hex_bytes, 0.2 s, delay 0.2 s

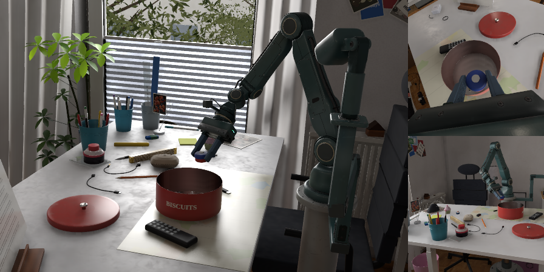R 18 517 1394, -47 69 -54, -75 0 66, 43. Camera 658, 2 31 95, 100 -5 0

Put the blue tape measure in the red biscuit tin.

8C07998ED91E7EB6C7A17
